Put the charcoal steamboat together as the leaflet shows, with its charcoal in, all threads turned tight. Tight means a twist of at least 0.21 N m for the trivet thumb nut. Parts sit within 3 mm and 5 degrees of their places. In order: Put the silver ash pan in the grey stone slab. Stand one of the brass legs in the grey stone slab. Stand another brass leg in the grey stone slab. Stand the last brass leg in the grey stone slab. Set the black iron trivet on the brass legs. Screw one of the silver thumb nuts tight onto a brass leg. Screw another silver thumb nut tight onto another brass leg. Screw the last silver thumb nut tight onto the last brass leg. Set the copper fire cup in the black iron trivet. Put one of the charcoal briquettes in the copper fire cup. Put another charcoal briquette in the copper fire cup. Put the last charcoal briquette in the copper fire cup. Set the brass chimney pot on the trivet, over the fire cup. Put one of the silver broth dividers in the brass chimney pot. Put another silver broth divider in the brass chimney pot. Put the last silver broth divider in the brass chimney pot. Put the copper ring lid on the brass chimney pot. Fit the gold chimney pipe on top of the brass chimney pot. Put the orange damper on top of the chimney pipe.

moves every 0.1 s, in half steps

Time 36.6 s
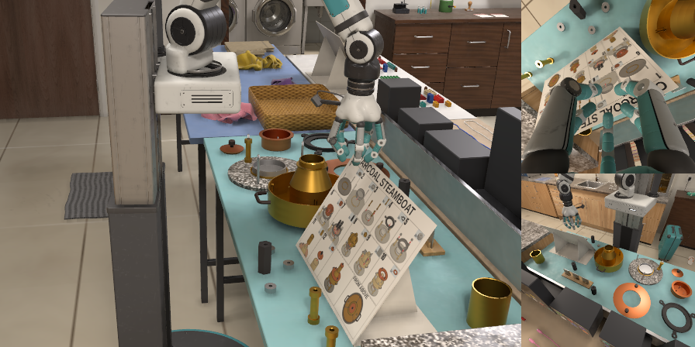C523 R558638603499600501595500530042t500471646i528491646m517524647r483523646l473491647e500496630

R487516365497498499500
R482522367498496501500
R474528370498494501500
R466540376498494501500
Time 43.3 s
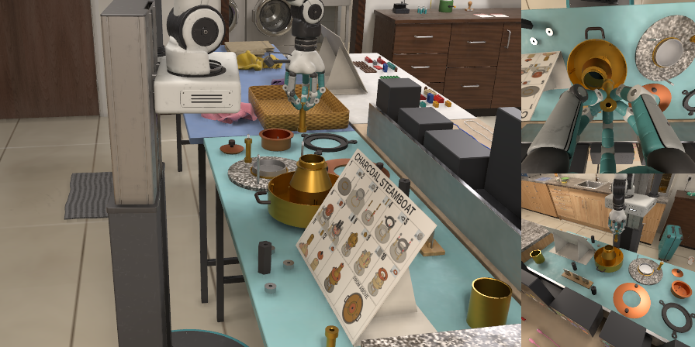C523 R530632684500600499569501572019t500482646i518494646m510514647r489514646l484495647e477488655

R429524612503478501500
R424532608503478503500
R421542600503480503500
R437540570503486501500
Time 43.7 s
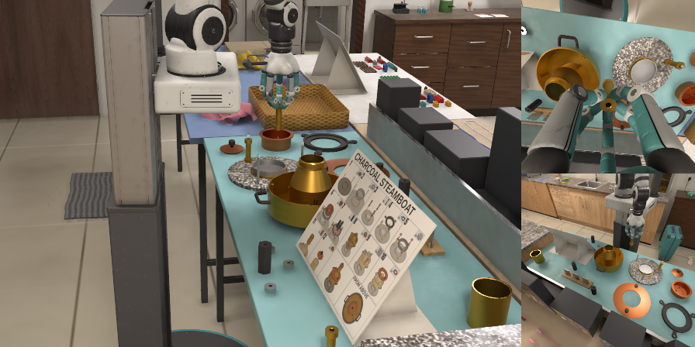C523 R514640706499600498558502582019t500482646i518494646m510514647r489514646l484495647e479490665

R468524532
hold
hold
Rr512488491
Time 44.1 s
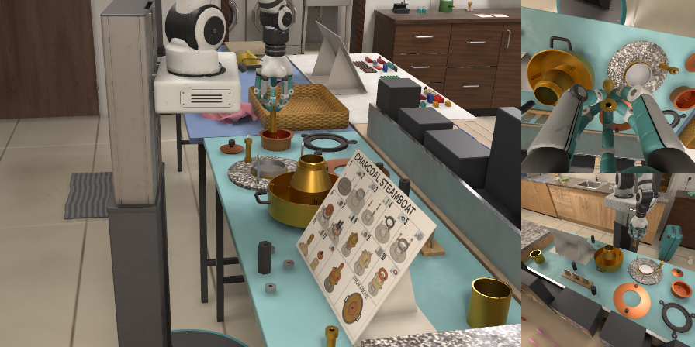C523 R512642708499600499557501582019t500482646i518494646m510514647r489514646l484495647e480491669

hold
hold
hold
R499498496
R500498494
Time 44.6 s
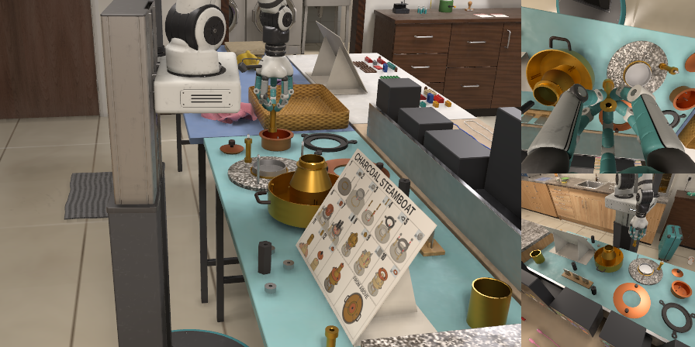C523 R512642709499600499557501582019t500483646i518494646m510514647r489514646l484495647e481491669

hold
hold
hold
R500480500
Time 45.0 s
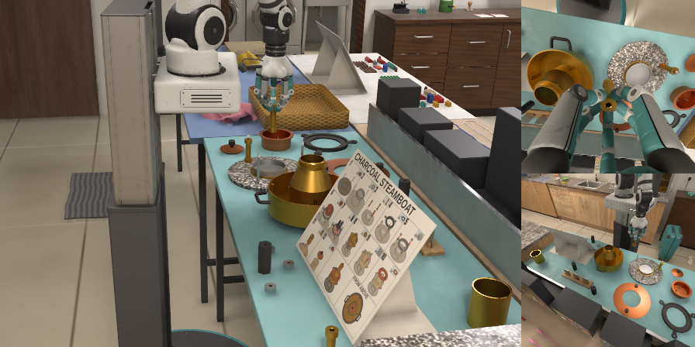C523 R512642708499600499557501582019t500483646i518494646m510514647r489514646l484495647e481491669

R501464504500496500500
R512468519500474500500
R526484539500448500500
R541502559500424500500
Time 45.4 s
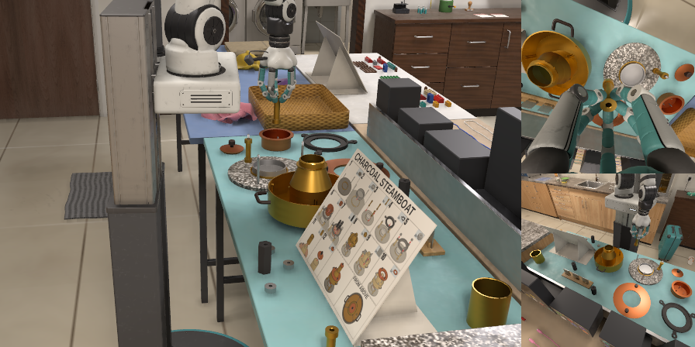C523 R516637714499600499534501594019t500483646i518494646m510514647r489514646l484495647e479490668

R547514570502408499500
R549522573502400499500
R549528573502396499500
R548532571502396499500
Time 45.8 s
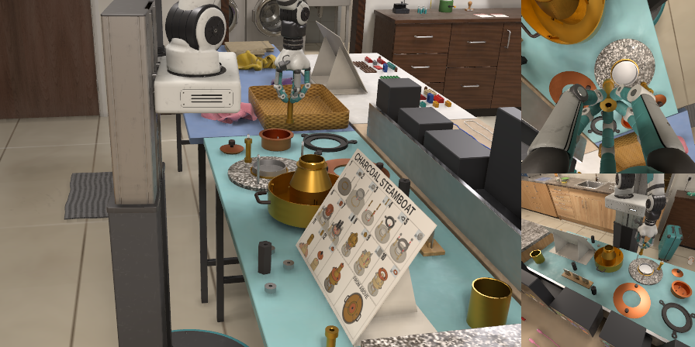C523 R527642731500600499461500592019t500483646i518494646m510514647r489514646l484495647e488497681

R545536570502398499500i483507490m488485490r513488490
R544542567502398499500
R539550560502402499500
R528554543501418497500
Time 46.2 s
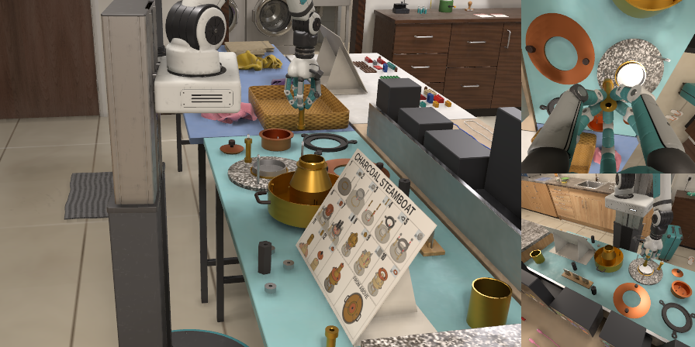C523 R536653745500600499410500544019t500483646i518494646m510514647r490514646l484495647e498508693

R517552526501436497500
R506542509502464499500
R500532500502488499500
R497516497
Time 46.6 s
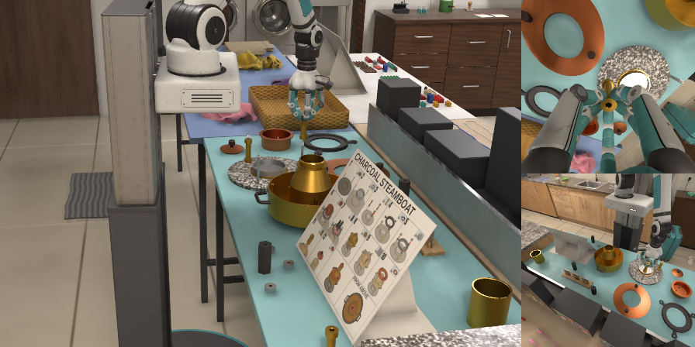C523 R537662747500600500403500522019t500483646i518494646m510514647r490514646l484495647e502515700

hold
hold
R499496498
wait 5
R497496497
hold
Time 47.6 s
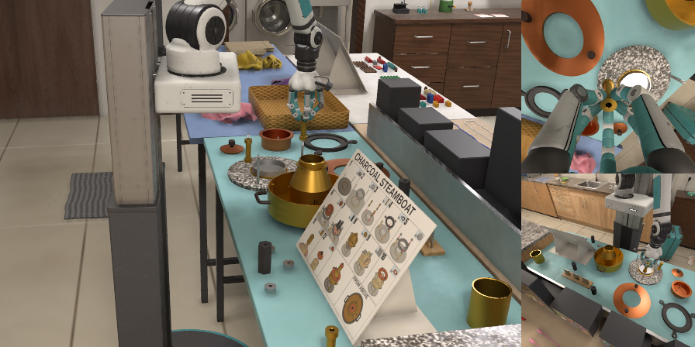C523 R537662747500600500403500523019t500483646i518494646m510514647r490514646l484495647e502515700

hold
Ri483508490m488484489l519503489
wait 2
R499500498498500501500
R499502498499500503500
R500504500
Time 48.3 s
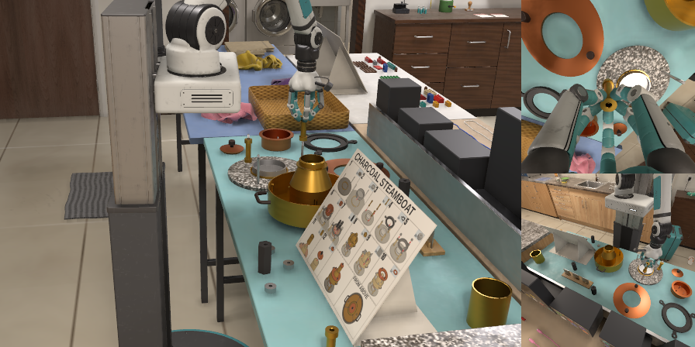C523 R537662747499600499403500523019t500483646i518494646m511514647r490514646l484495647e503516700

R499506498
R499508496
R497506497
R497506499
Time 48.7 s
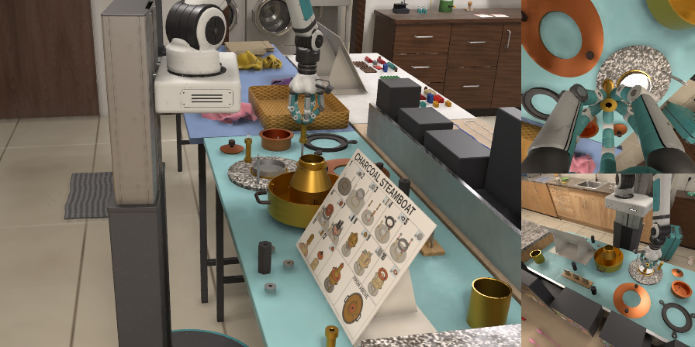C523 R538664747499600499403499523019t500483646i518494646m511514647r490514646l484495647e503517701

R497506499
hold
R499498496
hold
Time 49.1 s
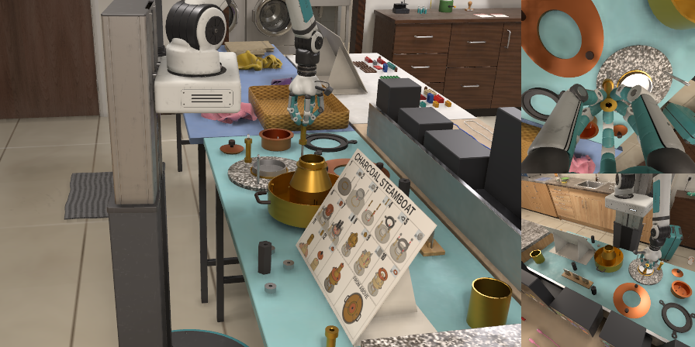C523 R538666747499600499403499523019t500483646i518494646m511514647r490514646l484495647e504518702

hold
R499518498
R499540498
R497558497
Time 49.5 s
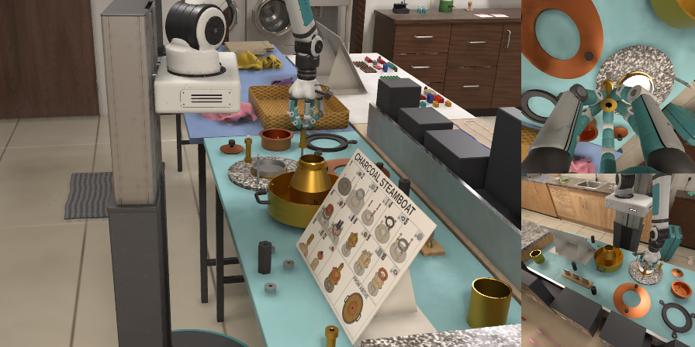C523 R538668747499600499403499523019t500483646i518494646m511514647r490514646l484495647e505521704

R499560498
R499562496
R499560496t501510494i483508489r512487489
R499550496
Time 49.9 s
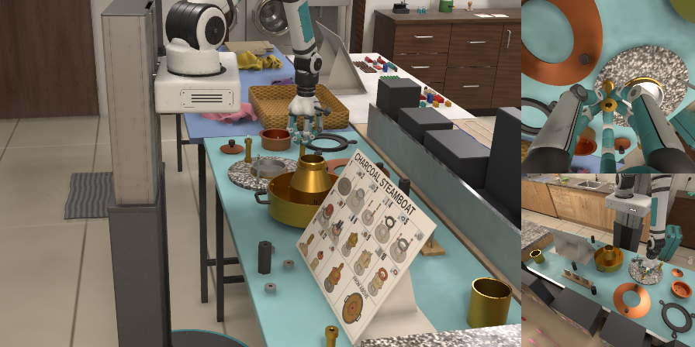C523 R538683747499600499403499523019t500483646i518495646m510514647r490514646l484495647e509531709

R499536496
R499518496
hold
hold
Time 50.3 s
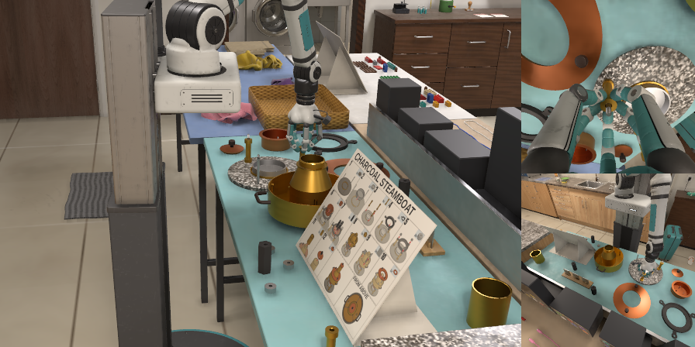C523 R538689747499600500403499523019t500483645i518495646m510514647r489514646l484495647e510535711

R499498496t500505498i491504495m494492495r507493495l510502495
Rt500501500i499500500m500499500r501500500l501500500
Rt500499500i501500500m500501500r500501500l499500500
R499498496
Rt500499499i501500499m500500499r500500499l500499499
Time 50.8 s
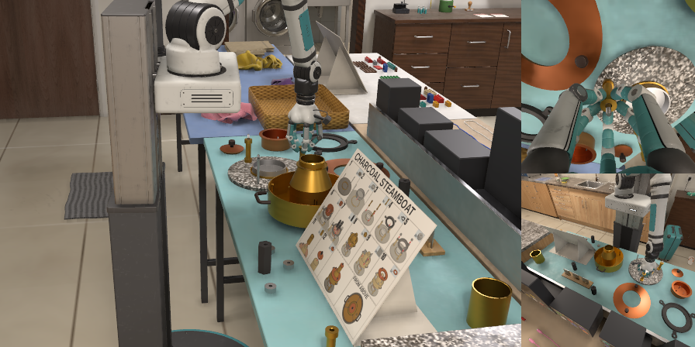C523 R538688747499600499403499523023t500481646i519494646m511516648r488516647l482495647e510534710

R499494496t500499499m501500499r500500499l500499499
R499480496t500495500i505498500m503504499r498504499l496498499
R499464498t500491501i508497501m507509499r495508500l489495499
R497448499m506508500r494509500
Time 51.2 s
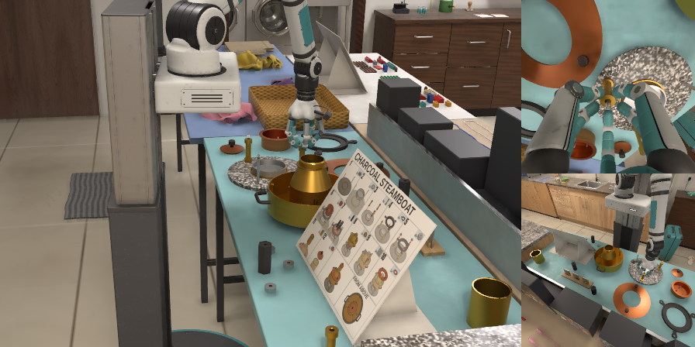C523 R538684747499600499403499523035t500475646i524492646m515521646r485521646l476492646e510532709

R497440499m504505500r496505501l493497500
R497448499t500498501r499501501l498499501
R499466498
R499482498m500499500
